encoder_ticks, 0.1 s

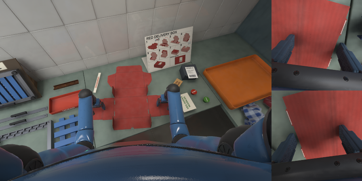R joints 7 3 86 2 -89 -7, 447 -252 14, 0 4 -100, 1 100 4, 94. L joints 7 3 85 2 -89 -8, 451 255 14, 0 -4 -100, 1 100 -4, 94. Torso joints 780. Base. Head -5 61. Camera 95 -5 888, 49 -4 -87, -8 -100 0
2126,2077,3024,2072,1040,1973,94,2132,2088,3012,2072,1039,1958,94,780,0,0,2048,1997,2740

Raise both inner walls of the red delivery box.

2114,2077,3023,2075,1041,1985,94,2121,2087,3012,2075,1040,1968,94,780,0,0,2048,1997,2740
